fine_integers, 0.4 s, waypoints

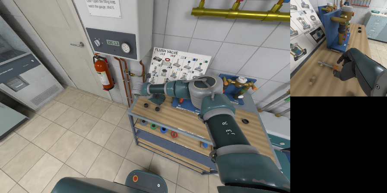R 596 10 905, 50 -9 -86, -17 -99 1, 13, tips 15 27 124, 16 67 125, 6 43 74, -10 40 66, -21 39 59. Base. Camera 131 15 1447, 64 14 -75, 21 -98 0
59571,992,90505,29722,-2506,8118,1340,1533,2662,12417,1564,6664,12535,627,4341,7373,-1022,4003,6575,-2123,3903,5935,0,0,0

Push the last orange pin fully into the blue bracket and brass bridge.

59960,952,88652,29723,-2491,8146,1486,1523,2554,12416,1555,6790,12567,614,4321,7405,-1037,3988,6499,-2162,3942,5927,5,9,0
